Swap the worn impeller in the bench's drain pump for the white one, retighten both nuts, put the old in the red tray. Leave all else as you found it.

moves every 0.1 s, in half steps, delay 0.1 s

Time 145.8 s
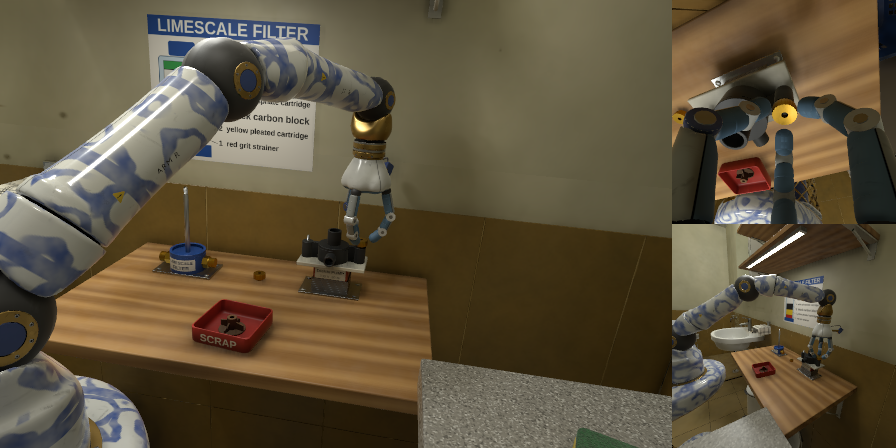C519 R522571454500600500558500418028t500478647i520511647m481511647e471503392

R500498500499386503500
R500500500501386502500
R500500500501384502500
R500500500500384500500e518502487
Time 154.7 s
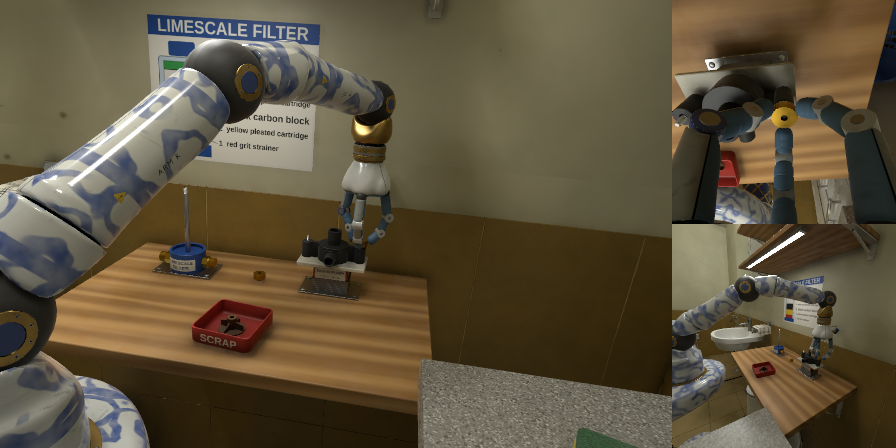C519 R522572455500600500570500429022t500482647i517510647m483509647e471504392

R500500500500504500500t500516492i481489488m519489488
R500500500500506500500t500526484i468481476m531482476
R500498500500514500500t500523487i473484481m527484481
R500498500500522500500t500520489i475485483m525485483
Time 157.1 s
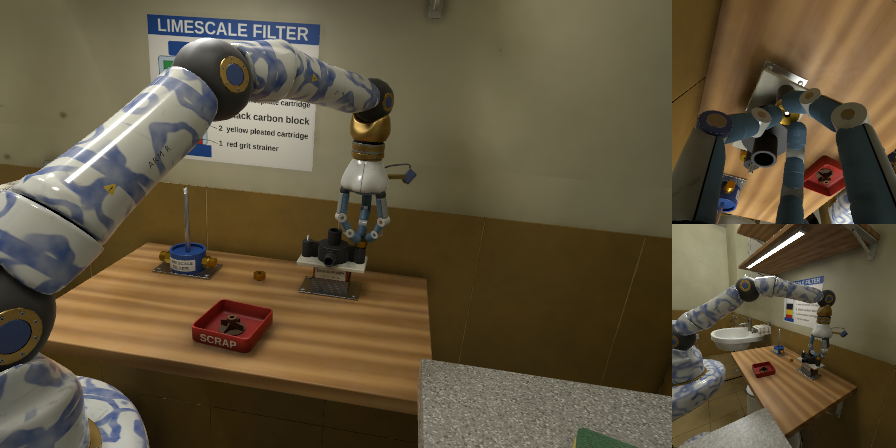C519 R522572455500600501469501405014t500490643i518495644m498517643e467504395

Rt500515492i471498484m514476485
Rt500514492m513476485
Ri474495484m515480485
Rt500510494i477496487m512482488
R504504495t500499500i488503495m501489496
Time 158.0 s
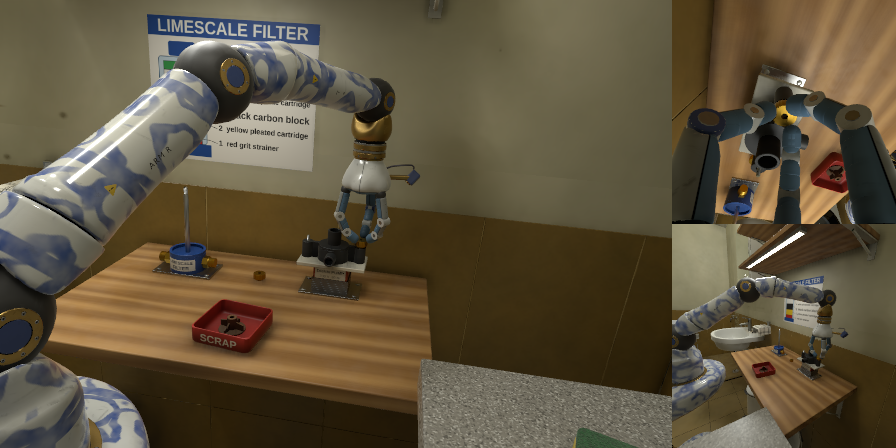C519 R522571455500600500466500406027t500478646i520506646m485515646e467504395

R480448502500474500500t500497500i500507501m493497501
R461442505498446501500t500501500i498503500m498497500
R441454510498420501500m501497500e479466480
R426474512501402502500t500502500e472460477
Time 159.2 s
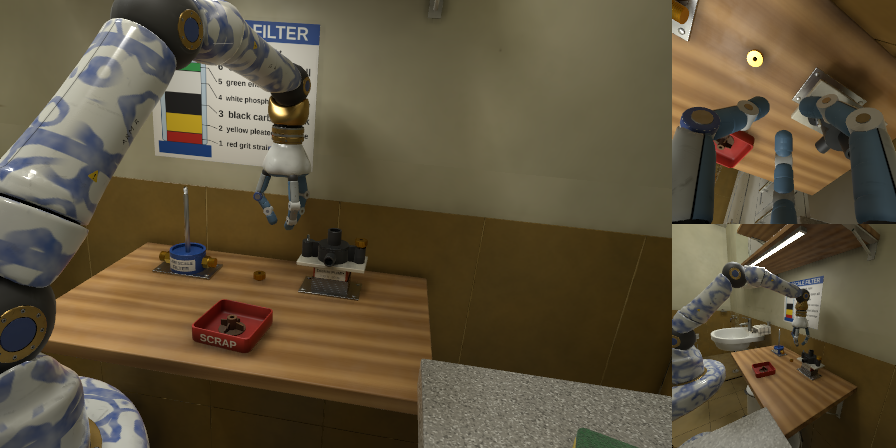C519 R481571462500600500600500508031t500477647i521512646m479512647e454490387

R455568506501392502500e515508505
R465574505499394503500e518516510
R477566505498414501500e517518513
R488554503500438500500
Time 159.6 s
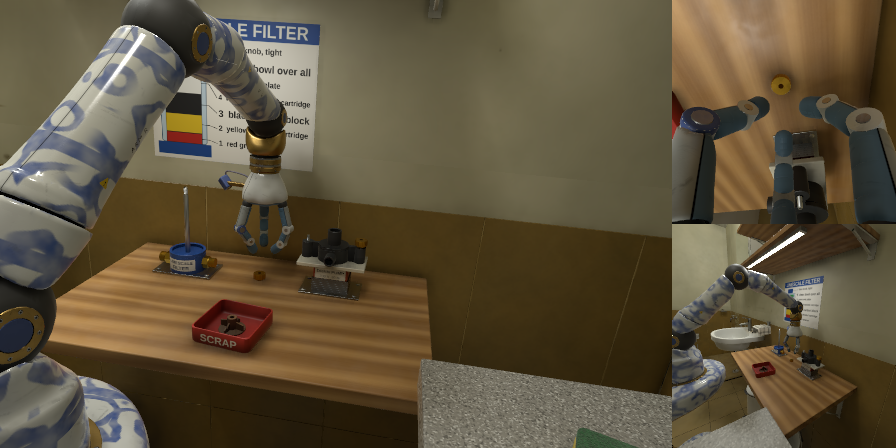C519 R473586463500600500567500574031t500477647i521512646m479512647e457493389

R496532500501466502500
R499512498501488502500
hold
hold
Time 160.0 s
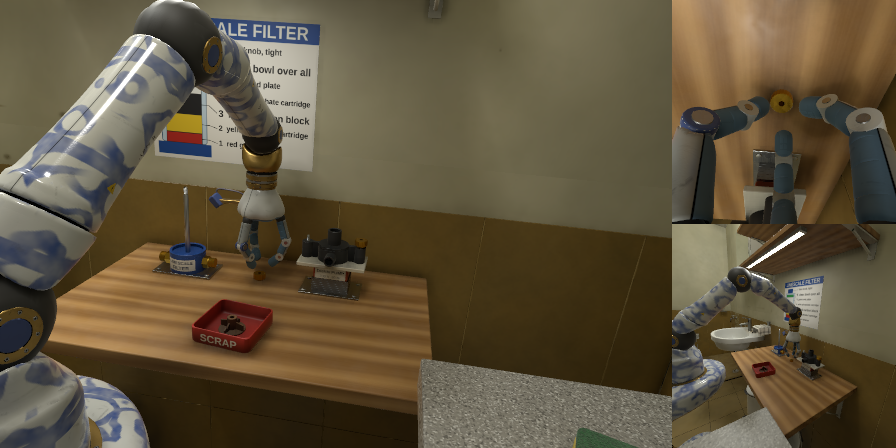C519 R472590463500600500555500584031t500477647i521512646m479512647e458494390

R502506499500488500500
R502514499500474500500
R499518498500452500500
R499518498500434500500
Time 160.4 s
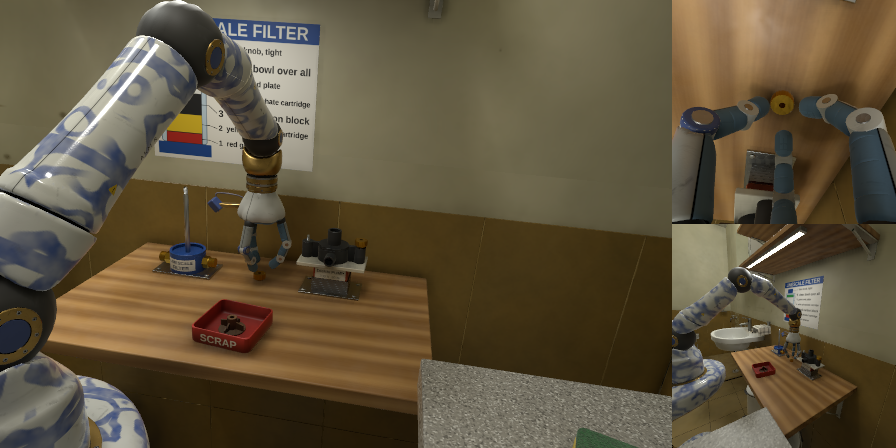C519 R472593463500600500537500593031t500477647i521512646m479512647e460495390

R502518499500434500500
R500518500500446500500
R500518500500468500500
R499516498500488500500
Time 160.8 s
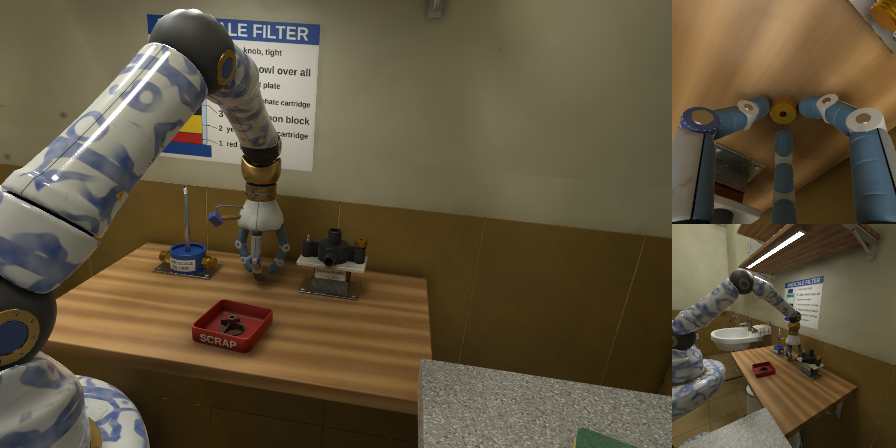C519 R473597463501600500499500600031t500477647i521512646m479512647e463497391

R499510498
R500502500500500500500
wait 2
Rt500503500i498499500m503499500
Rt500505500i493496500m505497500
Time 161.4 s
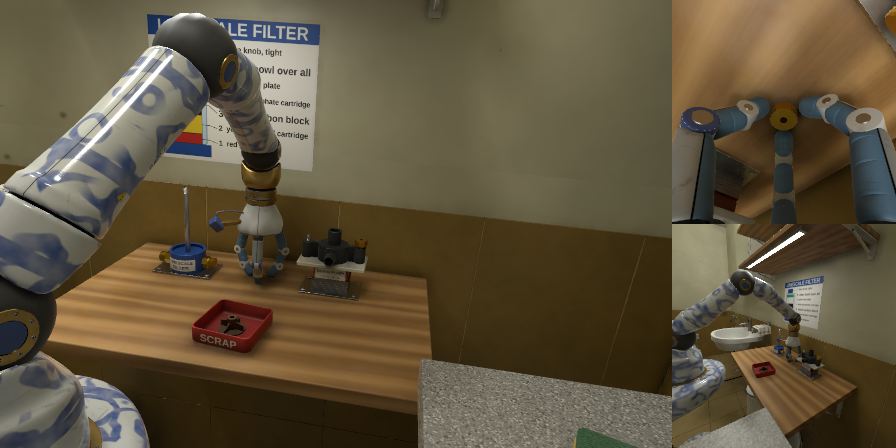C519 R473598463501600500497500600031t500477647i520512646m480512647e463498391

Rt500505500i492495500
Rt500505500i496497500m505497500
Rt500501500i499499500
Rt500507496i492495495m509495495
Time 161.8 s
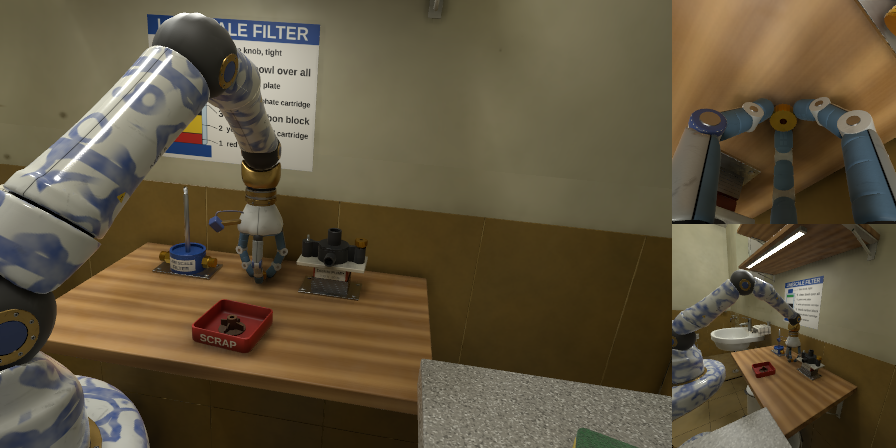C519 R473598463501600500497500600022t500481647i516510647m483509647e463498391

Rt500513493i484490490m516491490
hold
Ri485491492m514492492
hold
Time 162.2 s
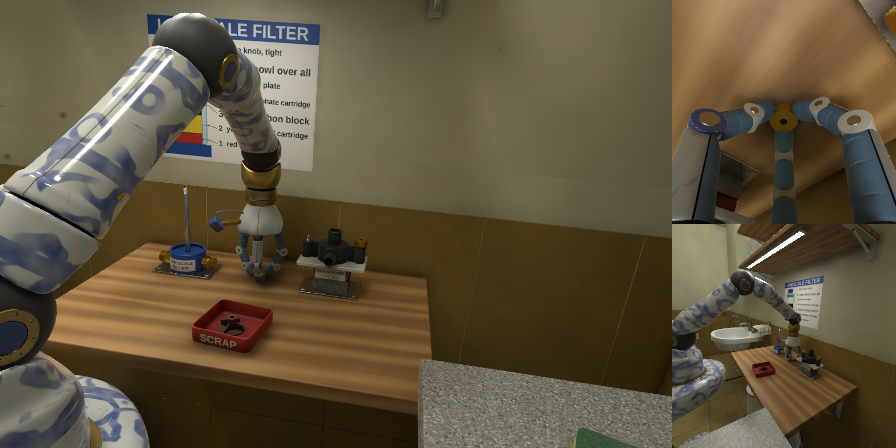C519 R473598463501600500497500600019t500482646i515509646m485508646e463498391

Ri485492492
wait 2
R500482500500496500500
R500464500500488500500
R502456499498466501500
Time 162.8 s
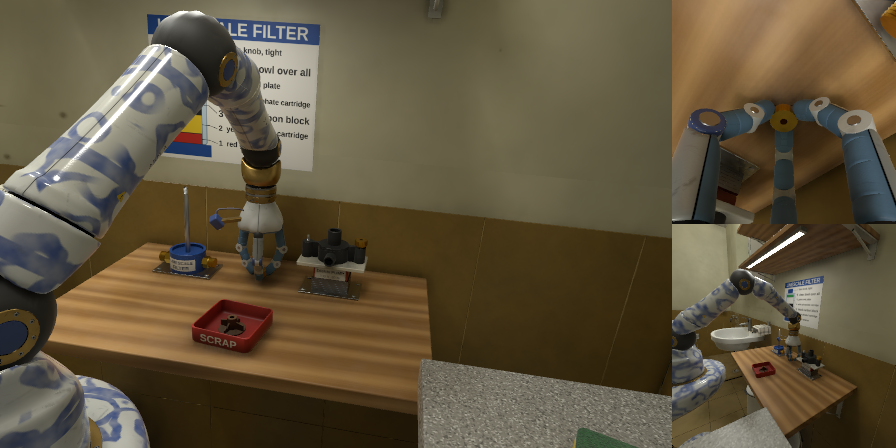C519 R473595463501600500495500600019t500482646i515509646m485508646e463497391

R506454499498440501500
R509452499499418503500i484491491m514491492
R512450497499406503500t500514493i482489489m516490490e525498480
R515454498500402500500t500516492i480488488m518489489e528502481
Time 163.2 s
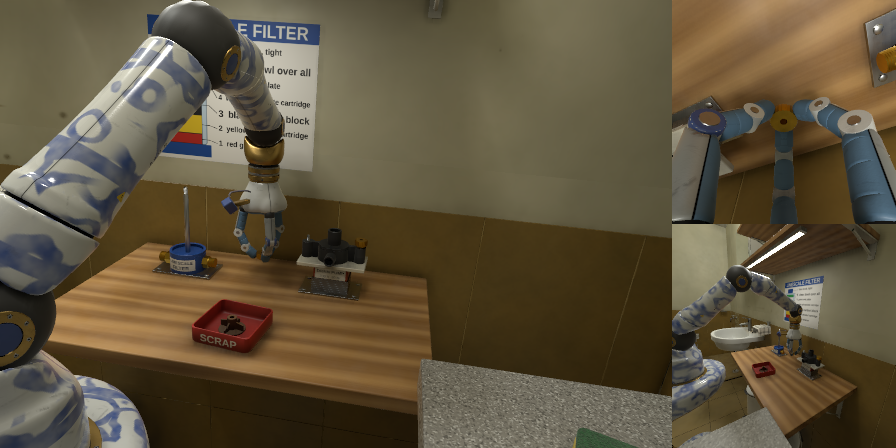C519 R474584462500600500441500581019t500482646i515509646m485508646e466495386

R518456499500400500500t500517492i479488487m519489488
R521456496498400501500
R526458496498400501500
R528460497499400503500
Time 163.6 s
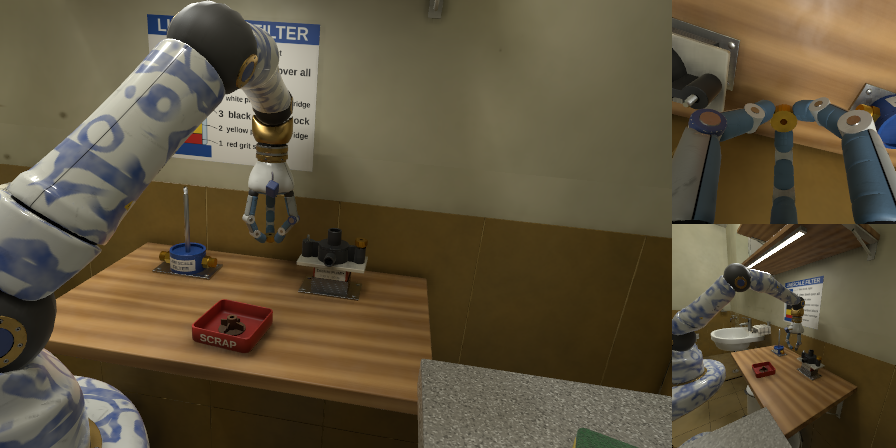C519 R478575462500600500404500528018t500483646i515509646m485508646e470495383

R530462496499400503500
R533466496500398500500
R535468495500400500500
R538472493500400500500
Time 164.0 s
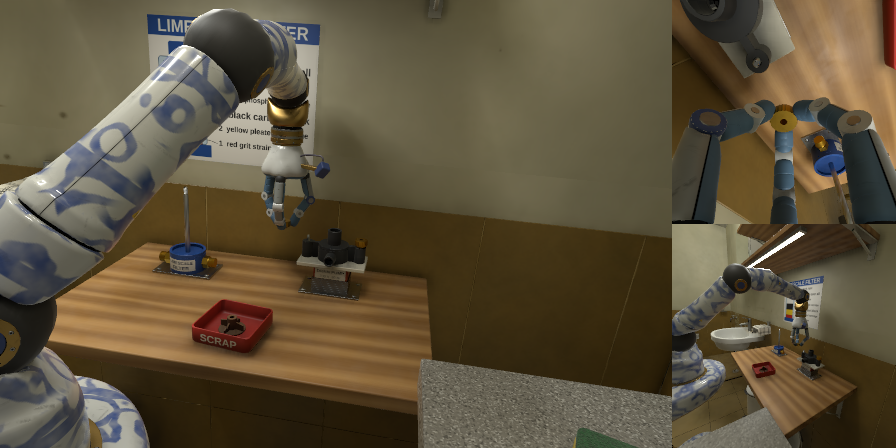C519 R485567461500600500411500454018t500483646i515509646m485508646e475497381

R543476493499402503500e531520493
R543484493498412501500e530524496
R539494495500426500500
R524506497500454500500
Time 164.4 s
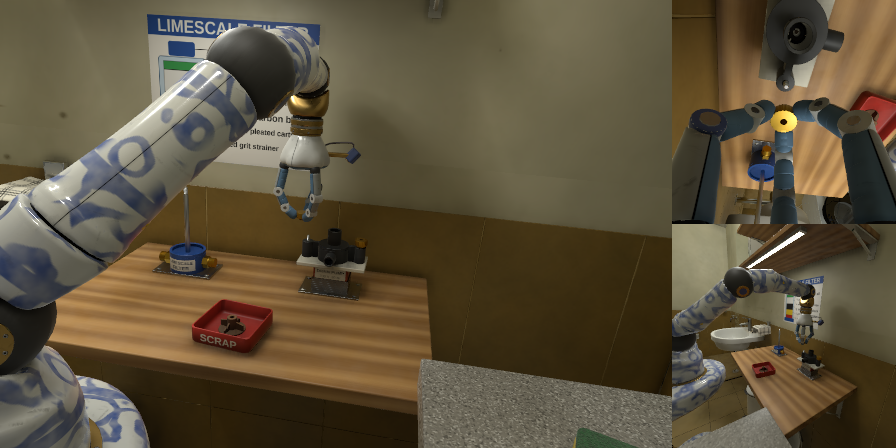C519 R495563459500600500466500406018t500483646i515509646m485508646e482502379

R509514499500478500500
R502512499t500514494i483489490m516490491
Rt500511495i486491492m513492493
R500500500
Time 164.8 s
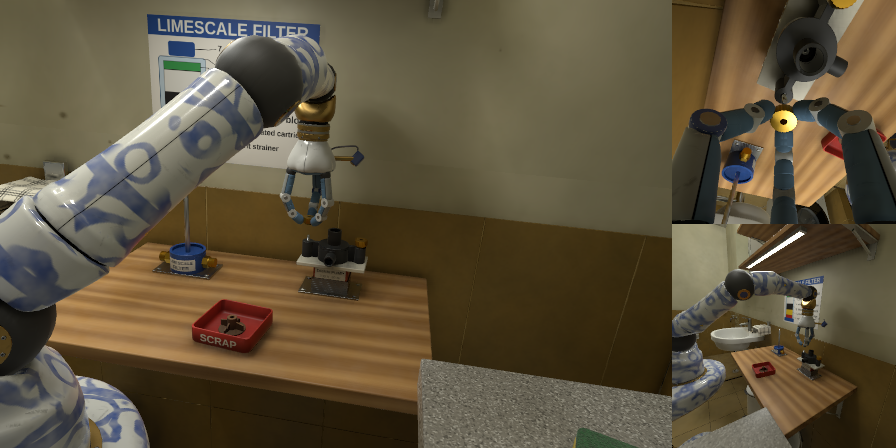C519 R496565459500600500475500403019t500482646i515509646m485508646e483503379

hold
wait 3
R502500499
R502504499
R502506499
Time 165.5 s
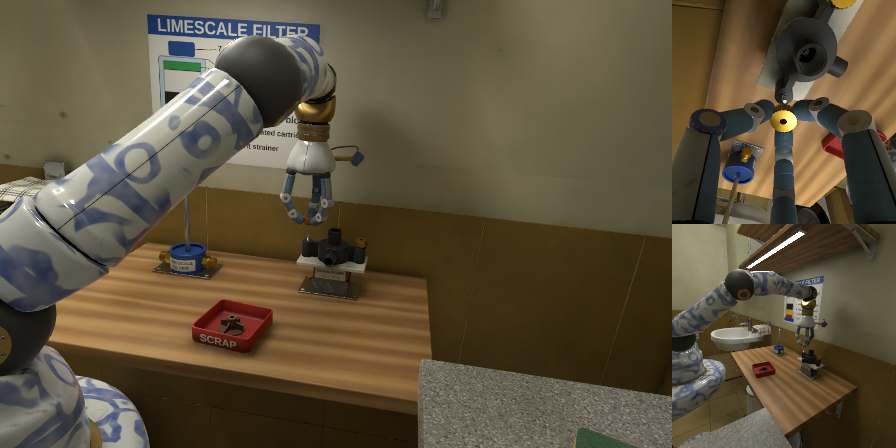C519 R496565459500600500475500403019t500482646i515509646m485508646e483503379

R500508500
R500510500
R500510500
R500508500
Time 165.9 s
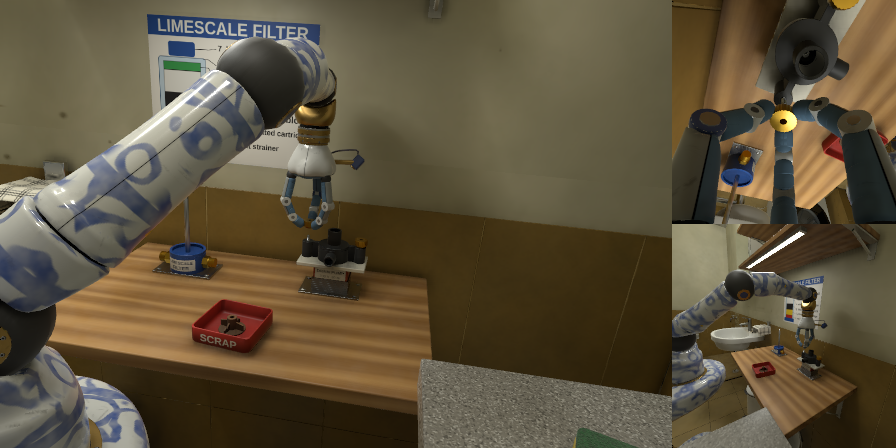C519 R497568459500600500475500403019t500482646i515509646m485508646e484504379

R499508498
R500508500
R500508500
R500510500
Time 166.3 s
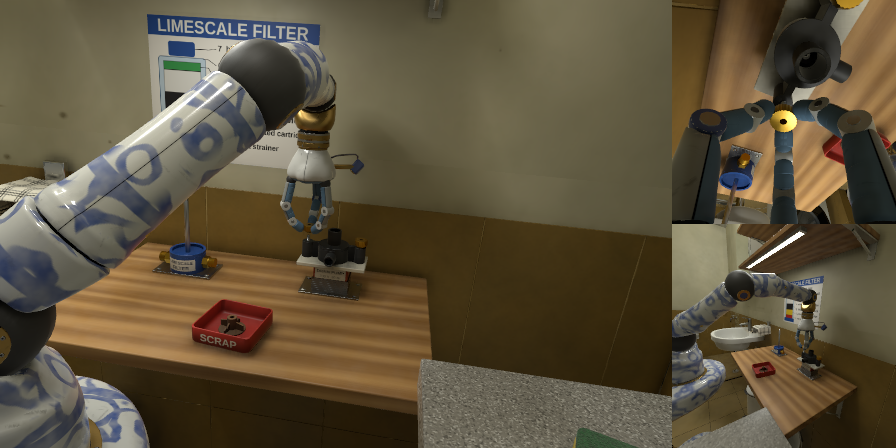C519 R497569459500600500475500403019t500482646i515509646m485508646e484504379

R500510500
R500508500
R500508500
R500510500
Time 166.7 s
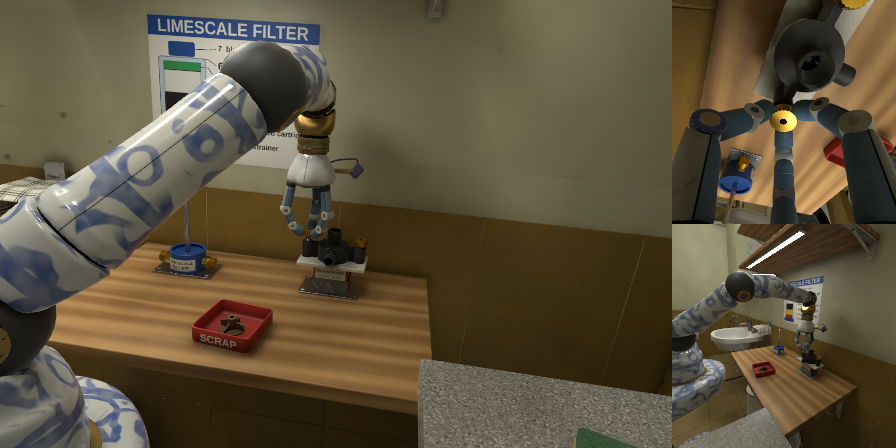C519 R497572459500600500475500403019t500482646i515509646m485508646e485504379

R500508500
hold
Rt501513494i485490491m514491492
Rt501512494i486490492m513491492
Ri485490491m514491492
Rt500506497i492495496m507495496
Rt500500501i499500500m501500500
Rt500499500i501500500m499500500
Rt500498500i501500500m499501500
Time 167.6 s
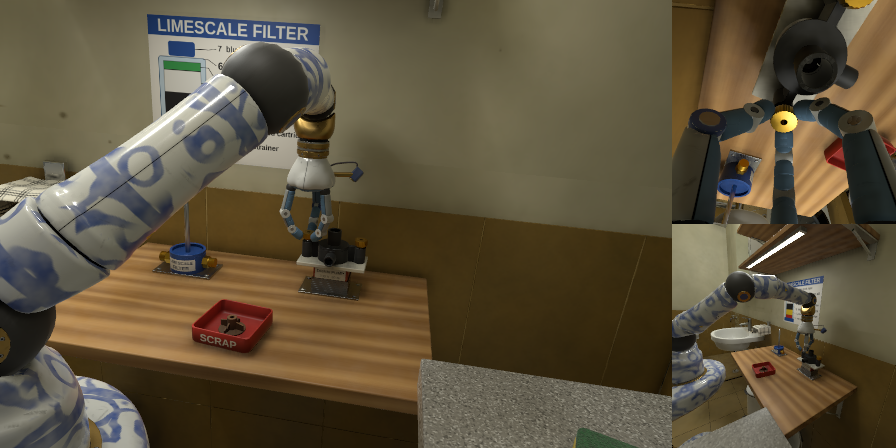C519 R497573459500600500475500403022t500481646i516510647m483510647e485505379

Rt500498499i502501499m498501499
Rt500497500m498501500
Rt500498500i502501500m498501500
hold
R499496498500502500500
R497492499500504500500t500499500i501500500
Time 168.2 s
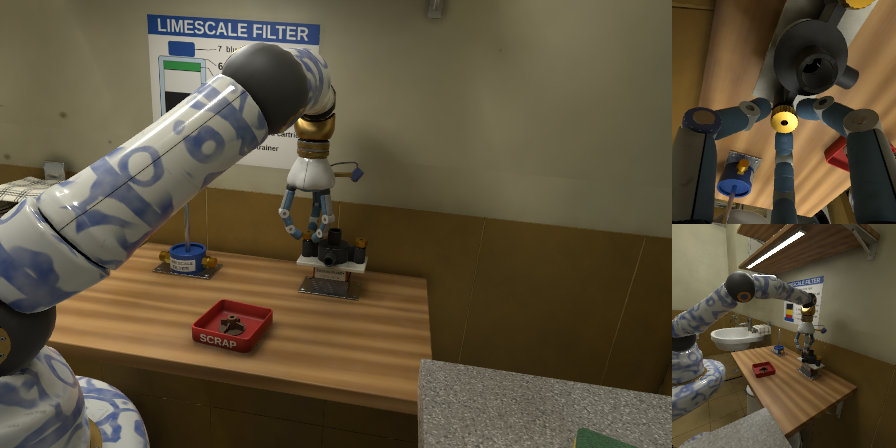C519 R497573459500600500475500403027t500478646i518511646m481511646e485505379

R497490499500506500500i501500500
Rm499500500
hold
Ri501500500
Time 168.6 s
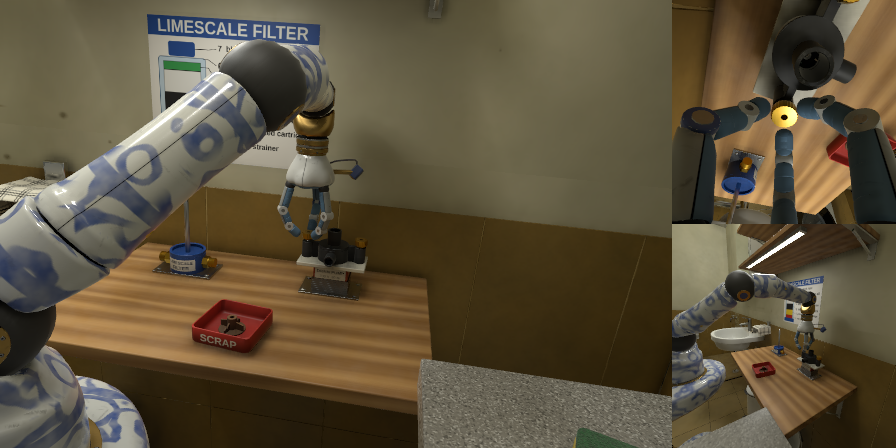C519 R496571459500600500472500404029t500477646i519511646m480511647e484504379

hold
Rt500504500i496498500m504498500
R500500500500502500500i496498500
Rt500504500m504498500
R500498500500502500500t500499500i501500500m504498500
R500498500500504500500t500501500i499499500m501500500
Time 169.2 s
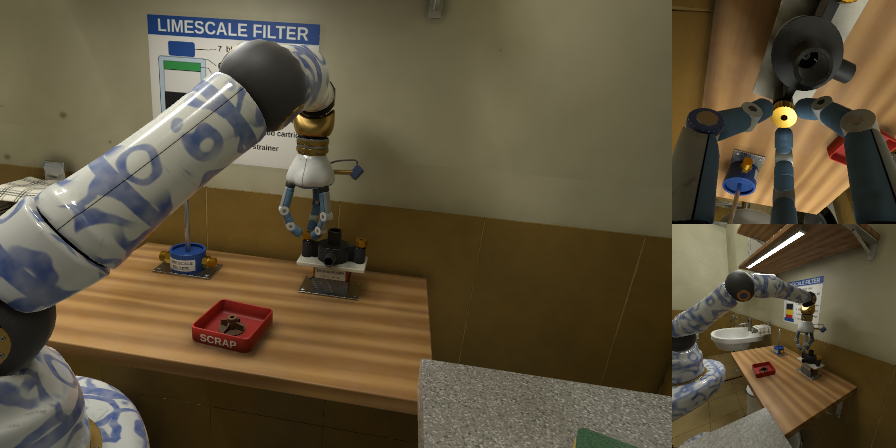C519 R496571459500600500471500404023t500481647i517510647m484509647e484504379

Rt500514493i482490490m516491490
R500500500502510499500t500524487i470483479m528484479
R500500500502526499500t500521488i473484481m526485481
R500500500500552500500t500523487i470483478m528483479
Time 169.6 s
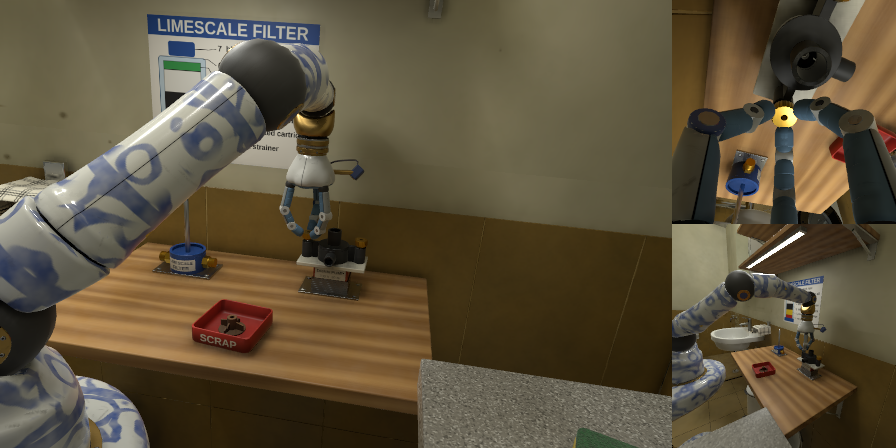C519 R496571459500600500467500406018t500483645i516509646m486508645e484504379

R500502500500580500500
R501506502500598500500i474486481m525486481
R500506500500604500500i473485479m526485480e487492506
R500506500499606498500t500519488i472485478m527485479
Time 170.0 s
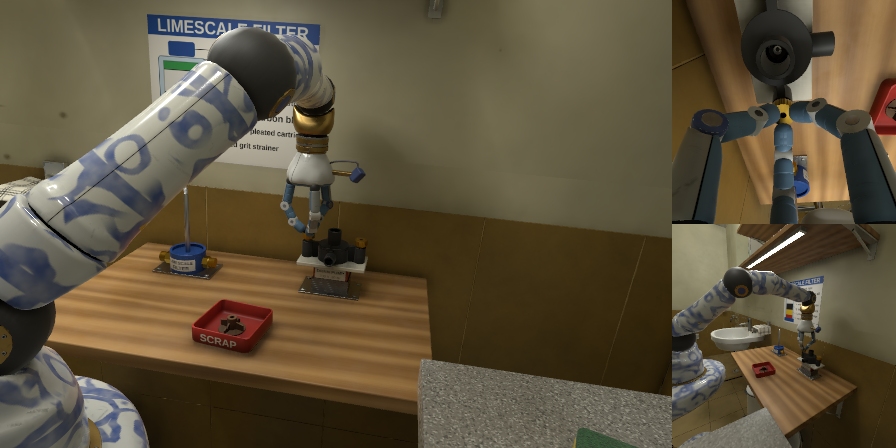C519 R496571459500600501417500444011t500487643i513507644m488506644e480500379

R502506499499606498500t500520488i471484478m528485478
R502506499500604500500t500521487i471484477m529484477
R501506497500604500500t500522486i470484475m529484476
R501506497497606499500i469483475m530483475
